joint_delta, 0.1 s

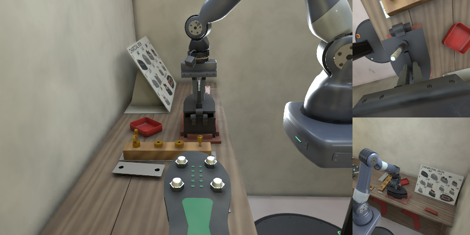R joints 15 33 101 -1 47 -104, 439 -104 124, -1 -1 -100, 100 -2 -1, 12. Torso joints 521. Base. Camera 457 721 412, 7 -91 -40, -100 -6 -4

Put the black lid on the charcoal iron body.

R500513504500483500488 B500500500
